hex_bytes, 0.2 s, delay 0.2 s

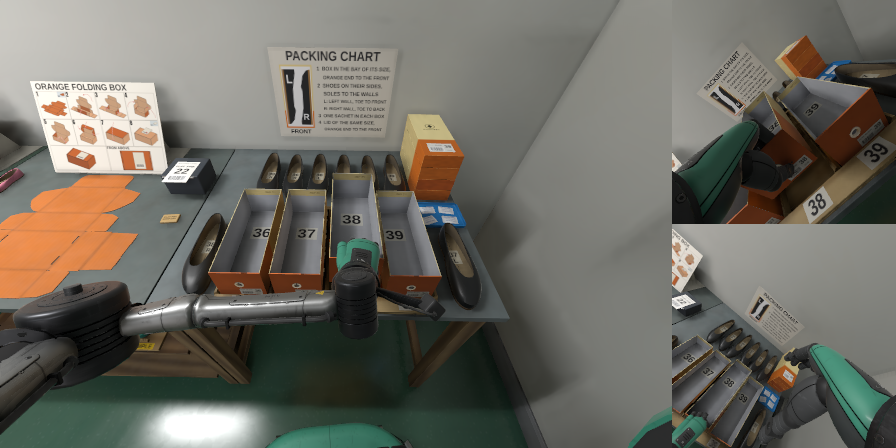R 96 -74 367, 0 100 0, -8 0 100, 96, tips 15 -12 123, 21 106 124, 4 106 125, -13 107 122, -28 104 102. L 58 446 297, -2 96 28, -18 27 -94, 0, tips 16 -39 124, 23 -52 126, 4 -50 125, -13 -48 122, -27 -49 109. Base. Head -5 41. Camera 540, 0 71 70, 100 -1 0

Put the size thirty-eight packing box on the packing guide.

80080080080080080000080080080080080080080080080080080080080080080080E83C8AB800800800FFF7F4800806800800800800800800800800800800800800800800800800800
